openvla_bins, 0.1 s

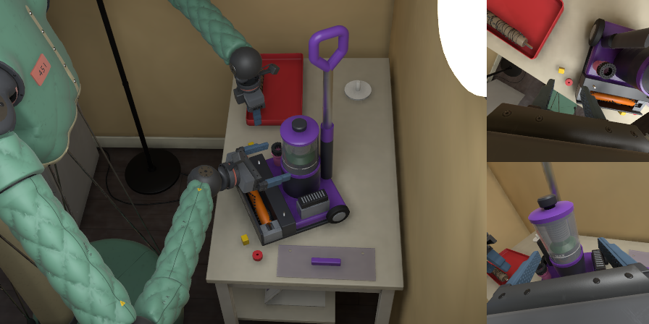R 84 -1 1812, 88 -26 41, 46 68 -57, 110. L 31 -140 1993, 12 61 78, 33 72 -61, 50. Base. Camera 1652, -8 -62 -78

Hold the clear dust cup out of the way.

131 118 126 134 135 120 255 129 125 128 128 127 129 117 128 128 128
